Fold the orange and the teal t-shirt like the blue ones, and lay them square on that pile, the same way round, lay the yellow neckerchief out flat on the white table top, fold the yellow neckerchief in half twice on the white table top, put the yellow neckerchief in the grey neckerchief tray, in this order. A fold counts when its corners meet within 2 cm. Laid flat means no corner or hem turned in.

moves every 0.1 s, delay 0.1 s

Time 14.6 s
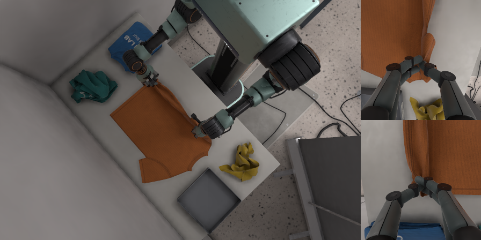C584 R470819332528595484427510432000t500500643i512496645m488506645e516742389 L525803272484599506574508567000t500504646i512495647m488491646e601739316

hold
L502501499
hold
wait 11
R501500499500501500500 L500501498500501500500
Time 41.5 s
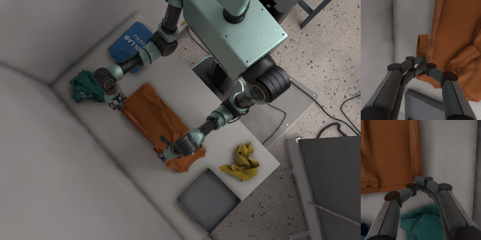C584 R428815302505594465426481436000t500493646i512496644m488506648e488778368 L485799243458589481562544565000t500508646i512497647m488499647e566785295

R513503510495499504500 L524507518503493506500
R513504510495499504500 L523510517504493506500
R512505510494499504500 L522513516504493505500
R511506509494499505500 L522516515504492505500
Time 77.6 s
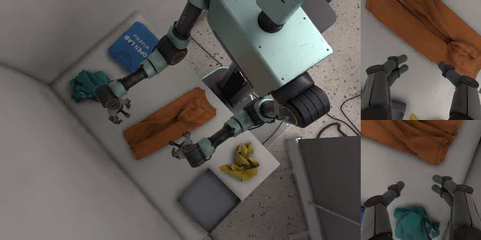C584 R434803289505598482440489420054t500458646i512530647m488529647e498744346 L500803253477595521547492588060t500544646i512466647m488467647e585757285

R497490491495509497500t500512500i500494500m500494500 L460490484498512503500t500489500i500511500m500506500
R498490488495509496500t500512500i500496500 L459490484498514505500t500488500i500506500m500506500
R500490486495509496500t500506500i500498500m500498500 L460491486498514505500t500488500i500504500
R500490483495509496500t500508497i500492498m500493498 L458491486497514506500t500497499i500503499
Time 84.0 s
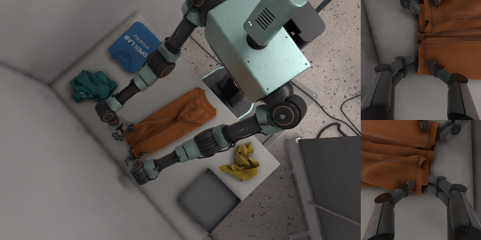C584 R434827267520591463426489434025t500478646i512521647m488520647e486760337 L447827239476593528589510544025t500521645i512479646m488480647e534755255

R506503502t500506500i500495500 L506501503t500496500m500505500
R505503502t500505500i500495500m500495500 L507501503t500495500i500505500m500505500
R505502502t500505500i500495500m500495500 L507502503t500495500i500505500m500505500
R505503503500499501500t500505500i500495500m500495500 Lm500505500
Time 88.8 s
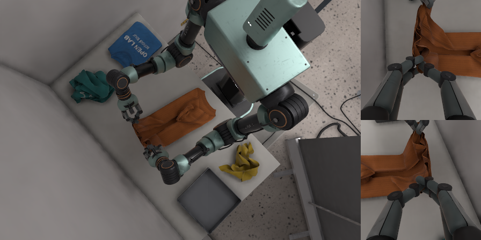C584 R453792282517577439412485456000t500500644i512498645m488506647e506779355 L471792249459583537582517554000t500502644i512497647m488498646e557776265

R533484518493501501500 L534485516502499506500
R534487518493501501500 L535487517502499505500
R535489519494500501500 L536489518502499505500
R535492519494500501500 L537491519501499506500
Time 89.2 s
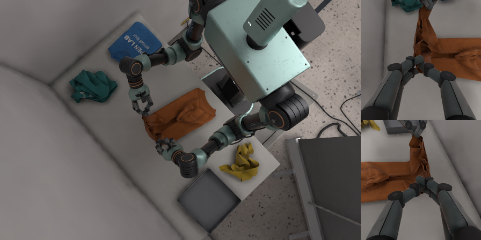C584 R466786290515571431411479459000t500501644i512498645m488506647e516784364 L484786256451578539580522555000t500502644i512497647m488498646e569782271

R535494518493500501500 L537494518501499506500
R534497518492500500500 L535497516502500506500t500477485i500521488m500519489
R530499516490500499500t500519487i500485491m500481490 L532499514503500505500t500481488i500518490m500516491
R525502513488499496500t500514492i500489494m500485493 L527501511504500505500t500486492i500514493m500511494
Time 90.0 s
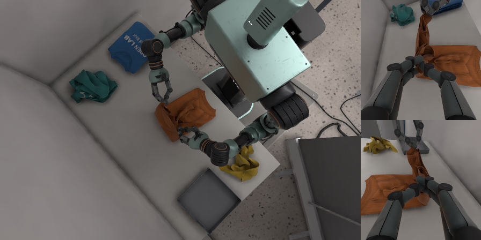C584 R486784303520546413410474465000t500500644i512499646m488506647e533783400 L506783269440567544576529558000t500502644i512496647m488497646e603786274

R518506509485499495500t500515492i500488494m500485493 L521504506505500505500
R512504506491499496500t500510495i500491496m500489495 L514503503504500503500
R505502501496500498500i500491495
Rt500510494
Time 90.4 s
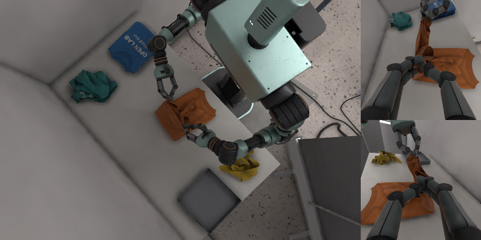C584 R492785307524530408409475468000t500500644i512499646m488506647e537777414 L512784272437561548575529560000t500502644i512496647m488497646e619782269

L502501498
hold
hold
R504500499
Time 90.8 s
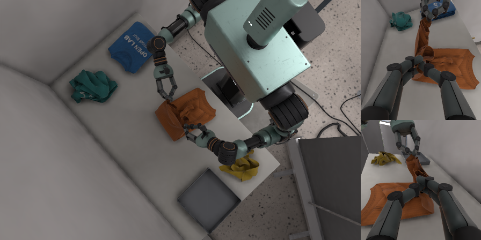C584 R491785306524529407408475469000t500500644i512499646m488506647e537777414 L512784272438561548575529560000t500502644i512496647m488497646e619782269

R505501499 L503501497
hold
hold
hold
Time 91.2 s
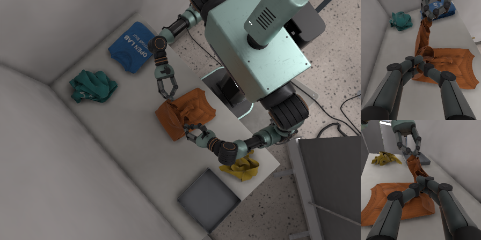C584 R492785306524529407408475469000t500500644i512499646m488506647e538777414 L512784272438561548575529560000t500502644i512496647m488497646e619782268

hold
R509503503494499498500 L511503501502500502500
R515506507488498495500 L518505505504501504500
R519508510485498494500t500512494i500490495m500488494 L523506507505501505500t500487494i500513494m500511495
R519508510485498494500t500511494i500491495 L522506506505500505500t500489494i500512494m500510495
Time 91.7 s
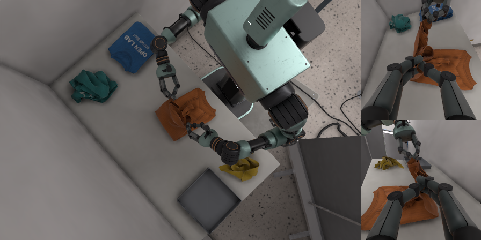C584 R496786308527518405408476470000t500500644i512499646m488506647e541776416 L516786274436558551574529560000t500502644i512496647m488497646e626779266

R517509509484498493500 L521508506505500505500
R516510508484498493500 L520508506505501505500
R516511508484499493500 L519509506505501505500
R517511508486499494500m500489495 L519509506505500505500
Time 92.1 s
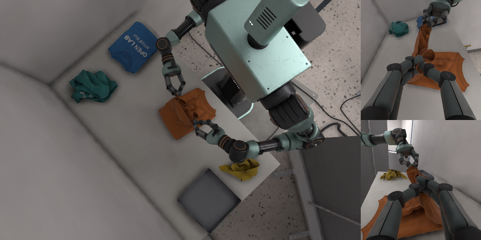C584 R502790312529494405406479473000t500500644i512499646m488506647e547775416 L523788277433550555573530561000t500502644i512496647m488497646e640769261

R517510508490499497500 L519509507504500504500
R516509508 L519509507503500503500
R515508508504501503500 L517509506500500502500
R514507507511502506500 L516509506498500500500
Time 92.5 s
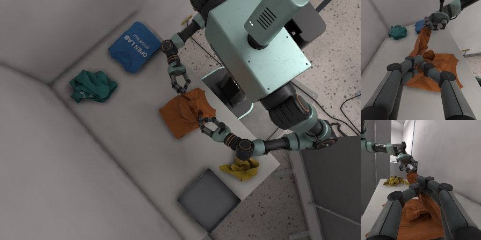C584 R508793316529482406406479475000t500500644i512499646m488506647e552774413 L529792281431544557571530563000t500502644i512496647m488497646e649762261

R514507507515503507500 L516508506498500499500
R514507506515503507500 L515509505498499499500
R513507506515503508500 L515510504497499499500
R513507505515503508500 L514510504497499499500
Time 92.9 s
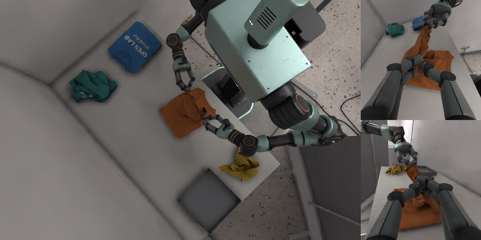C584 R513797319526504404407475474000t500500644i512499646m488506647e557768422 L534795284431546555571532563000t500502644i512496647m488497646e654758265

R512508505514503507500 L513510504498499499500
R512508505514503507500 L513510505498499499500
R512508504514503508500 L513511505497500499500
R512509503515503508500 L512511504497500499500
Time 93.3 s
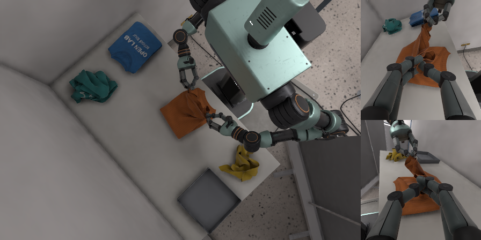C584 R517800321520526406409471472000t500500644i512499646m488506647e562761427 L538800286431550552571533563000t500502644i512496647m488497646e657755271

R512510503515503507500 L512512503498499499500
R511510503514503507500 L511512503498499499500
R510511503511502506500 L511513503496499499500
R510512503508502504500 L510513504496499498500
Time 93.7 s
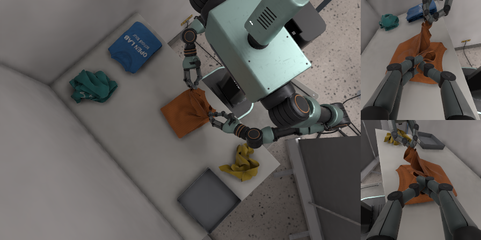C584 R521804323512546412411467470000t500500644i512499646m488506647e574756423 L542805288431553550571534562000t500502644i512496647m488497646e658754278

R508512502 L509511503496499498500
R507509501502500501500 L506508502497500498500
L504505500498500499500
R503502499 L503502499
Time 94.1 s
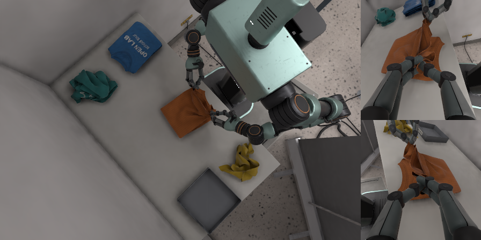C584 R523809325510552415411466469000t500500644i512499646m488506647e581754417 L544809290432557546571535561000t500502644i512496647m488497646e658753286

hold
hold
hold
hold
R503503500 L503503499499500500500
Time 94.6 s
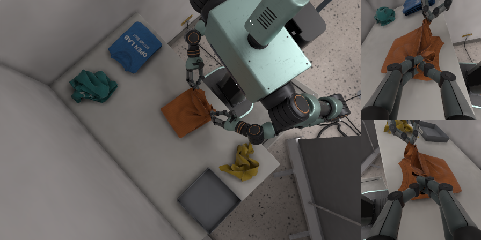C584 R523809325510552415411466469000t500500644i512499646m488506647e581754417 L544809290432557546571535561000t500502644i512496647m488497646e658753287

R503506500500500501500 L504506499498499499500
R505512500501501501500 L507512500496499498500
R505517501501501501500 L509517501494499497500
R506520502502501502500 L509519502493498496500
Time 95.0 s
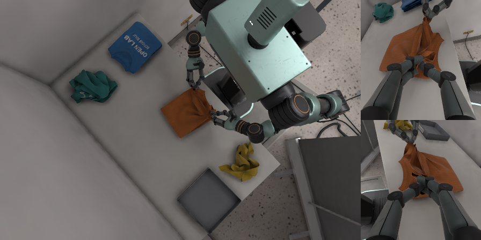C584 R524812325509552415411466469000t500500644i512499646m488506647e582753416 L545812290433560543571536560000t500502644i512496647m488497646e658753291

R506520502 L508519502493498496500
R506520502502501501500 L508519501492498496500
R506519501502501501500 L509519501493498496500
R504514500 L507515501495499497500
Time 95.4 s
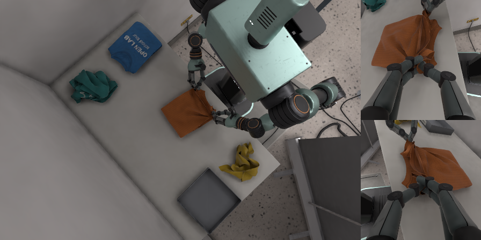C584 R525820326507555417411465469000t500500644i512499646m488506647e583754414 L548820291435568534572538558000t500502644i512496647m488497646e654753303

R503509500501500501500 L505510500496499498500
R503505500
L503502499
hold
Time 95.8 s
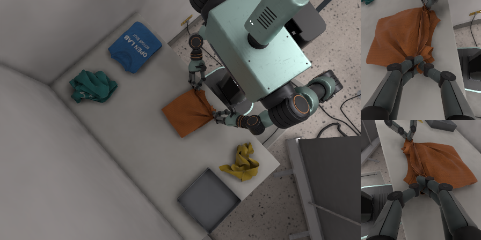C584 R526824327507556417412465469000t500500644i512499646m488506647e584754412 L549823291437571530572539558000t500502644i512496647m488497646e651752310

hold
hold
hold
R500500499
hold
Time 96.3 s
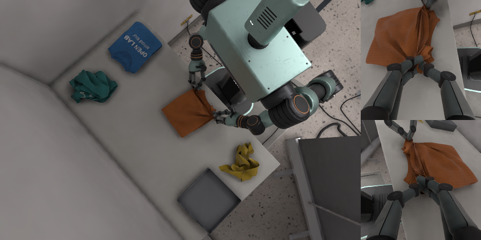C584 R526824327507556417412465469000t500500644i512499646m488506647e584754412 L549823291437571530572539558000t500502644i512496647m488497646e651752310

R500501499
hold
hold
hold
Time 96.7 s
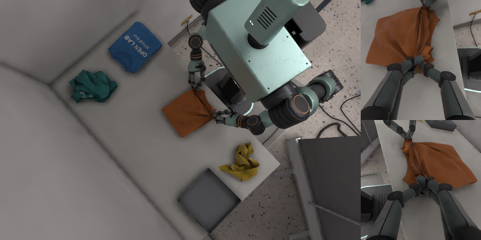C584 R526824326507556417412465469000t500500644i512499646m488506647e583755412 L549823291437571530572539558000t500502644i512496647m488497646e651752310

Rt500508496i500494497m500492496 Lt500492495i500509495m500508496
Rt500495499i500506499m500502498 Lt500504499i500498498m500497499
Rt500482501i500515500m500513499 Lt500517501i500485499m500485500
Rt500479501i500521500m500517500 Lt500521502i500481500m500480501
Rt500474503i500521502m500518501 Lt500522502i500480500m500480501
Rt500486502m500510501 Lt500511501i500489501m500489501
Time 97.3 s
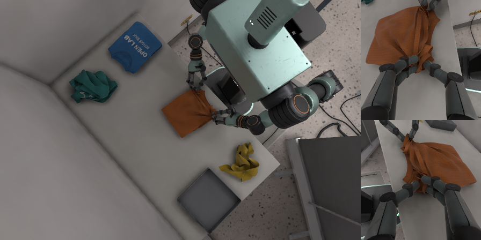C584 R526824326507556417412465469013t500485645i512513645m488517646e583755412 L549823291437571530572539558017t500518645i512484646m488483646e651752310

Rt500494500i500507501m500504500 Lt500504500i500496500m500496500
Lt500499500
Rt500501500 Lm500501500
hold
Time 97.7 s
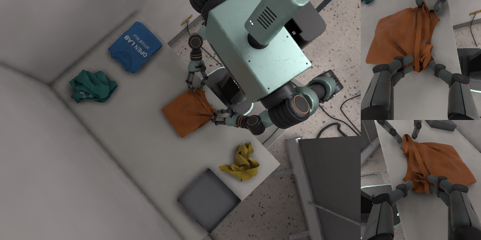C584 R526824326507556417412465469031t500475645i512523647m488523646e583755412 L549823291437571530572539558032t500525646i512476647m488476647e651752310

hold
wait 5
R501499500 L502499498
R499496500 L501496496
R497492499 L500493494
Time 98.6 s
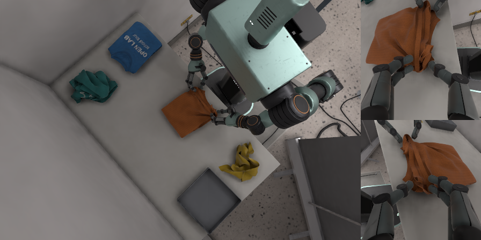C584 R525824327507556417412465469030t500476646i512523647m488523646e583755413 L549823291437571530572539558030t500524646i512476647m488477647e651752310

R495489499 L500490493
R492486499 L500487491
R491484499 L500484490
R491484498 L499484490
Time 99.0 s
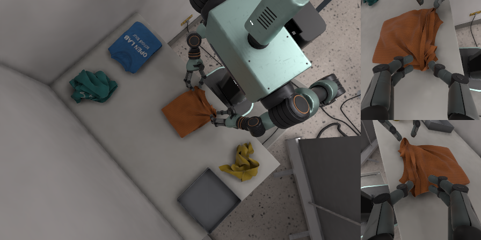C584 R523819327507556417412465469030t500476646i512523647m488523646e581755416 L548819289437571530572539558030t500524646i512476647m488477647e654752305

R491485498 L499485490
R493488499 L500488491
R495491499 L501491492
R498494499 L502494495
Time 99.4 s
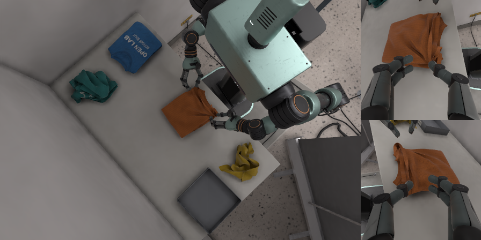C584 R518813326507556417412465469030t500476646i512523647m488523646e577756420 L547812285437571531572539558030t500524646i512476647m488477647e657751296

hold
L503500498
hold
hold
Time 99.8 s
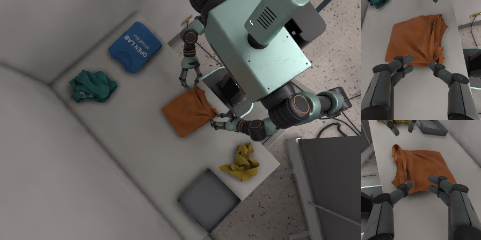C584 R517811327507556417412465469030t500476646i512523647m488523646e575756422 L547811285437571530572539558030t500524646i512476647m488477647e658751293

hold
hold
R502501498 L503502497
L504502496
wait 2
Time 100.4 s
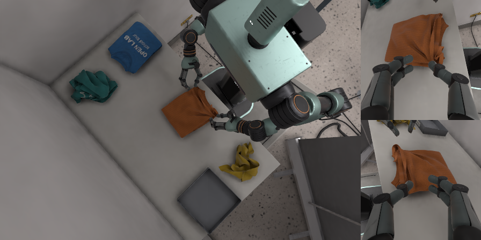C584 R517811326507556417412465469030t500476646i512523647m488523646e575756421 L547811284437571530572539558030t500524646i512476647m488477647e659751292

hold
hold
R502498499 L503498499
R503492499e489495507 L503492498e491501511
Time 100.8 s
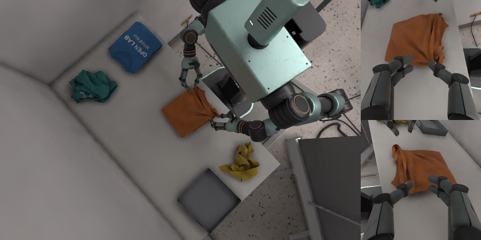C584 R517811326507556417412465469030t500476646i512523647m488523646e575756421 L547811284437571530572539558030t500524646i512476647m488477647e659751291

R503485499e490487506 L503485498e491493511
R502478499e489482507 L503478498e491487510
R502476499e488482508 L503475498e493487508
R502476499e488482508 L503476498e493487509
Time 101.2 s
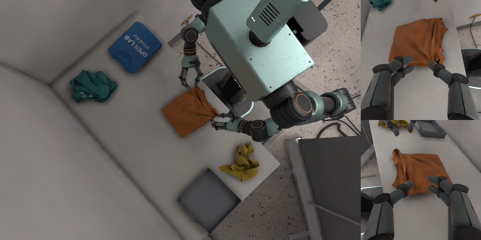C584 R517805326507556417412465469030t500476646i512523647m488523646e575750422 L547805284437571531572539558030t500524646i512476647m488477647e659745291

R503479499e489482507 L503479498e491488511
R502480498e488483507 L503480498e491488512
R502480498e488483507 L503480498e491488512
R502479498e488483507 L503480498e491488512
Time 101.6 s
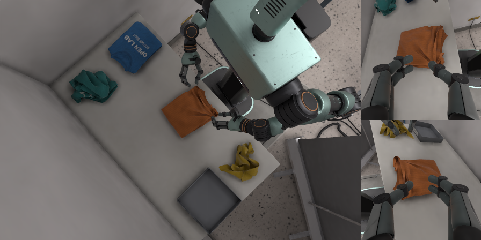C584 R517796326507556417412465469030t500476646i512523647m488523646e575741422 L547795284437571531572539558030t500524646i512476647m488477647e660736290

R503479499e488482507 L503480498e491488512
R503480499e488483508 L503479498e491488511
R502481499e488484507 L504481498e491489512
R502481498e487484507 L504481498e491489513
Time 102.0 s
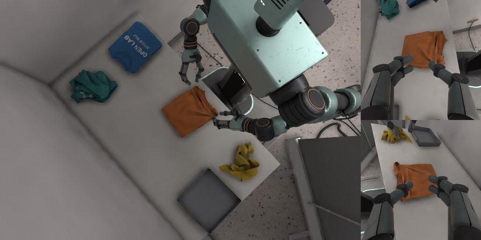C584 R517787326507556417412465469030t500476646i512523647m488523646e576733422 L547787284437571531572539558030t500524646i512476647m488477647e660727290

R502480498e488483507 L503480498e490489513
R503483499e488484506 L503483497e489490515
R503489499e488487506 L503489497e488494516
hold
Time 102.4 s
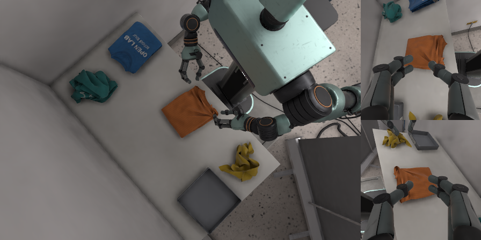C584 R517779326507556417412465469030t500476646i512523647m488523646e576724421 L547779284437571530572539558030t500524646i512476647m488477647e660719290

hold
hold
hold
hold
